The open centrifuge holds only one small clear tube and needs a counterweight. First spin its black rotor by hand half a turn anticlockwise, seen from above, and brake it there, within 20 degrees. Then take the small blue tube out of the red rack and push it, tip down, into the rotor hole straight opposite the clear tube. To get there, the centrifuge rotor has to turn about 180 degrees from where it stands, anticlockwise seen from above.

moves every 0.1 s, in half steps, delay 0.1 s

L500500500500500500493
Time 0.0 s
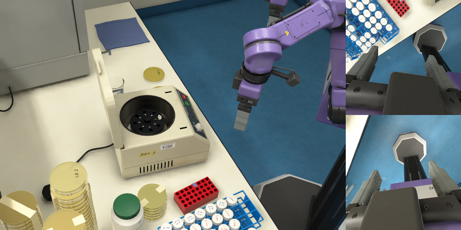C548 R590701529500600500536500593094e645661590 L555700426500600500536500593094e619654479

L488508508500498500500
L472522519500496502482
L446542534501492504500
L423560548501490506486
L407572559503488507500e449528520
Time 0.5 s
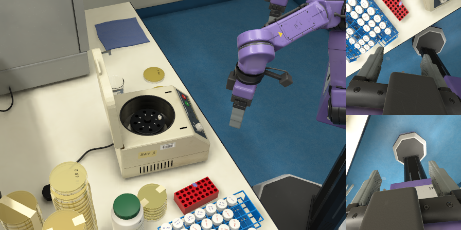C548 R590701528500600500536500593094e645661590 L550703429499600500534501594061e617655480

L397578565503486507487e440534523
L392582568503486507500
L392584568502484509487
L392584568502484509500
L392582568502484509486e436548514
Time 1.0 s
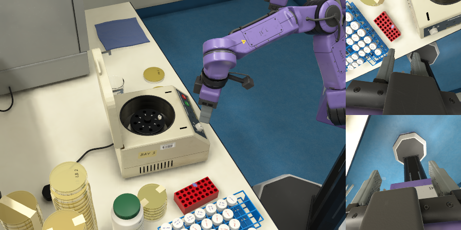C548 R590701529500600500536500593094e645661590 L529719441495600501525500597034e606661483

L392582568502486509500e434554513
L392582568502486509489
L394582568502486509500
L397580567502486509500
L408570559502488509500
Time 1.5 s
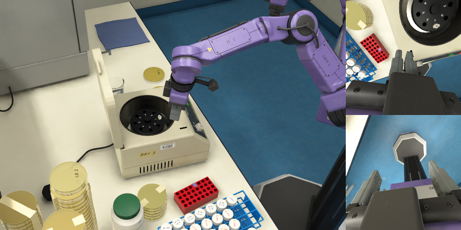C548 R590701529500600500536500593094e645661590 L508735454490599501515500599008e593671485

L425556546501490506500
L451538531
L474520517501496504503
L491506506502498502503
L498500502502498502495
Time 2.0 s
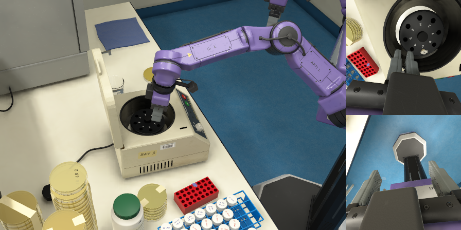C548 R589701529500600500536500593094e645661590 L496744462487599501509500600011e584680484

hold
hold
hold
hold
hold
L487512502e488518500
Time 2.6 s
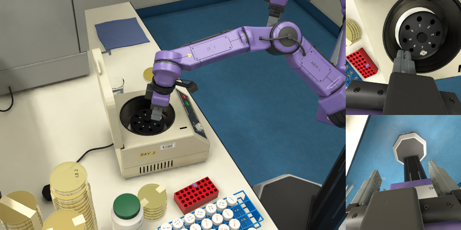C548 R589701529500600500536500593094e645661590 L496744462486599502509500600002e584680484

L473528501
L457548501498502500500
L447560499
L447560499
L455554499
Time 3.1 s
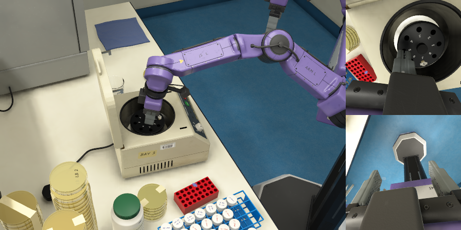C548 R590701529500600500536500593094e645661590 L490751462487599501509500600002e579686482

L469542500
L484534501
L493528503
L500524502
L506518501
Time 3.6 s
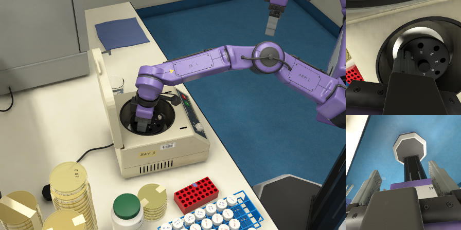C548 R590701529500600500536500593094e645661590 L485759462486599501509500600002e574694477

L512510500
L520508500
L528508504
L536508511
L543508519e535476548
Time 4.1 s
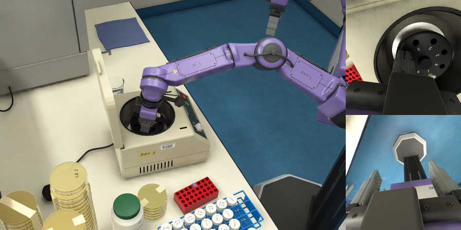C548 R590701529500600500536500593094e645661590 L488760462486599501510500600002e576692480

L548508536e538478555
L545508550e541486559
L533508568e535488548
L517508577e524492531
L494508578e507502514
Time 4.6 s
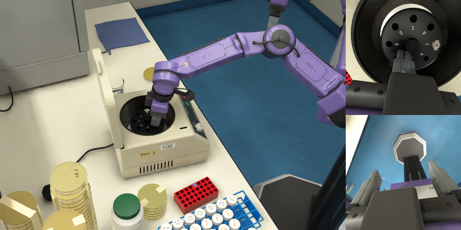C548 R590701529500600500536500593094e645661590 L496760469485599501509500600002e582688489

L477508571
L462508558
L454508544
L455508530
L460508518
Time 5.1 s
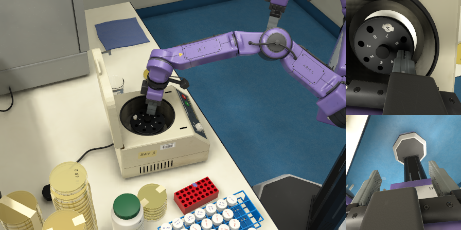C548 R590701529500600500536500593094e645661590 L491760483486599501510501600002e581690490

L467508510
L475508503
L484508501
hold
hold
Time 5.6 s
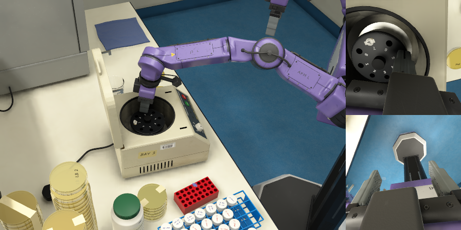C548 R590701529500600500536500593094e645661590 L485760484486599501510501600002e576696485

hold
hold
L502486500
L508462500
L518430489
L533410476500500500507
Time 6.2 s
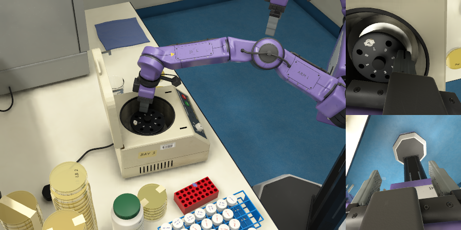C548 R590701529500600500536500593094e645661590 L485760484486599501510500600002e576695485

L554422446500500498500e544432513
L570450418499500496506
L576480397
L578496387499498494504
L579502383
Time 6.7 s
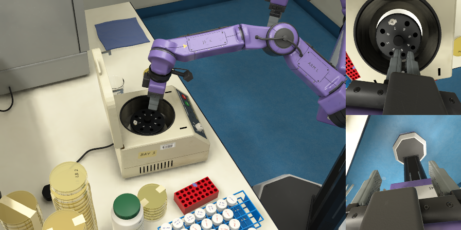C548 R590701529500600500536500593094e645661590 L495746474487599501510500600012e584682487

R500500500 L581504384499500494505e529458489
L583502384499500494500e525464487
L582506386499500494503e518470483
L577522389e510478480
L572544396499500494500
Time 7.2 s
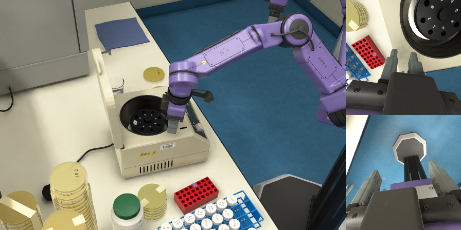C548 R590701529500600500536500593094e645661590 L511747451490600501509500600024e590674485

L561574412
L551598429
L544614442e468526485
L539618449e462532484
L533610458e464534485
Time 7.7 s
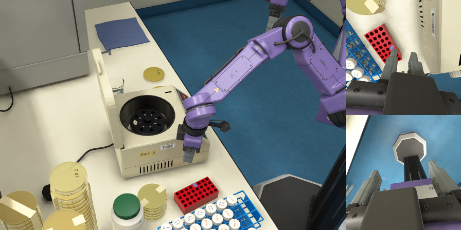C548 R590701528500600500536500593094e645661590 L523761434493600501509499600024e588673480

L525596466e467530483
L517578479e472528486
L508560489e478524489
L505538497e487516495
L502520498
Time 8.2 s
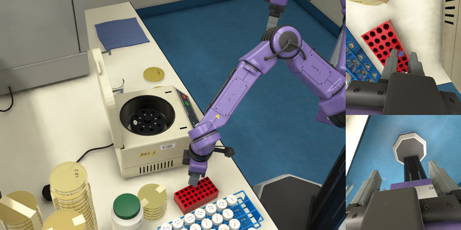C548 R590701528500600500536500593094e645661590 L527779428493600501509500600024e582679477

hold
L500502500
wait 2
L500502500
L500504500
L500508498
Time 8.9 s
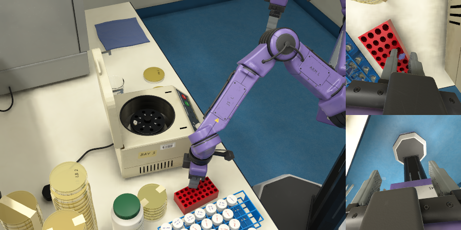C548 R590701529500600500536500593094e645661590 L527782428493600501509500600024e581681477

L500510498
L500512498
L500512498
L500510500
L500508500
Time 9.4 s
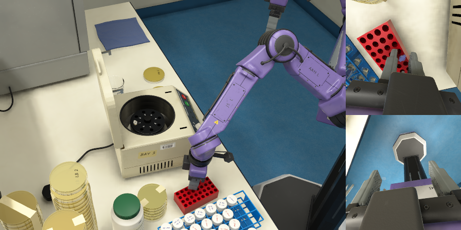C548 R590701529500600500536500593094e645661590 L528784427493600501509500600024e580682476

L500506500
L500506500
L500506500
L500508500
L500510500
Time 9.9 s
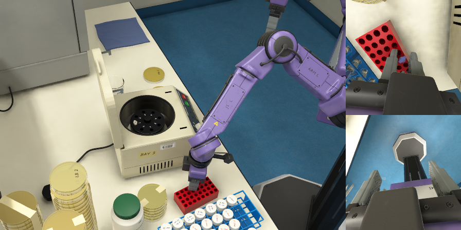C548 R590701529500600500536500593094e645661590 L527785427493600501509500600024e580682476

L500500500
hold
hold
hold
hold
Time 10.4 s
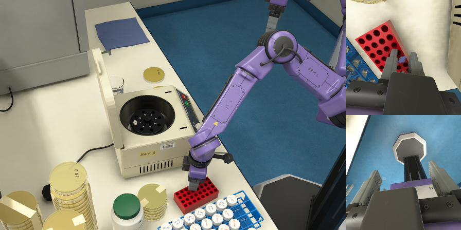C548 R590701529500600500536500593094e645661590 L527785427493600501509500600024e580682476

hold
L500500500500498502484
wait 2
L500500500500500500500
L500498500
L500494500
L500482500
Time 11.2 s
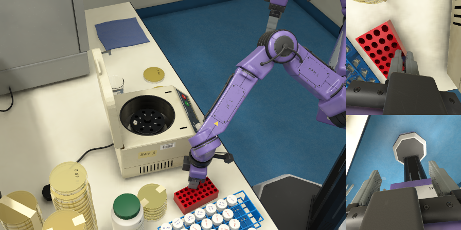C548 R590701529500600500536500593094e645661590 L527785427493600500508500600010e580682476

L500468500
L502452500
L502440500
L502444500
L500462500
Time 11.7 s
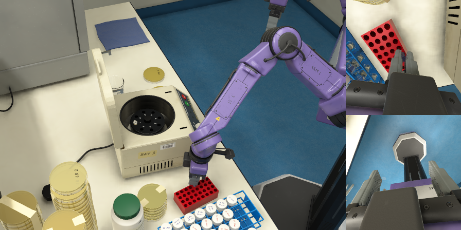C548 R590701529500600500536500593094e645661590 L527779427493600500508500600010e582678476

hold
hold
hold
hold
L494478511e508496512
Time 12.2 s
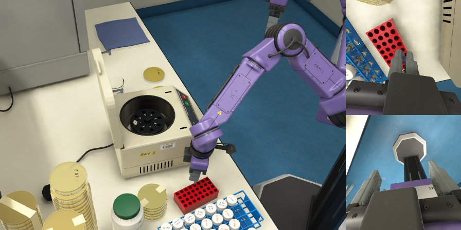C548 R590701529500600500536500593094e645661590 L527774427493600500509500600010e584676477

L487454522e515490517
L478420538e528480524
L471396551e536474524
L466380558e538470522
L463372562502500500500e537472518
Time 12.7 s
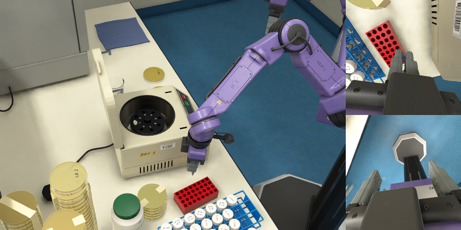C548 R590701528500600500536500593094e645661590 L525764432493600501508500600010e588674480

L460376567
L456388575
L445416593502502498500
L435446607
L428474622e477528512
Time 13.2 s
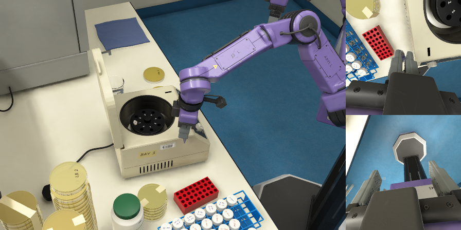C548 R590701528500600500536500593094e645661590 L516741445492600501508500600010e594670483

L424490625e467540514
L423504627502500500500e459548512
L429516620e456552505
L447538591504500501500e462550507
L466558558
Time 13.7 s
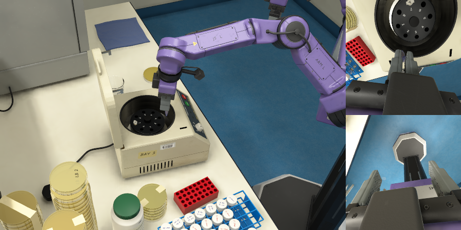C548 R590701529500600500536500593094e645661590 L502738469493600502509499600010e587677485

L484562527
L494556511
L500536502
hold
hold
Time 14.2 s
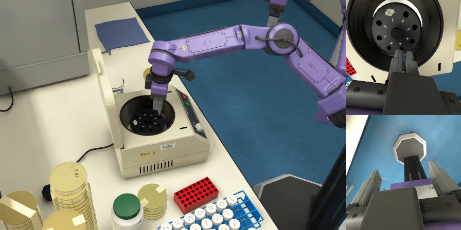C548 R590701529500600500536500593094e645661590 L497749477493600503509497600010e583683486

hold
hold
L500502500
L500506500
L500512500
L500514498
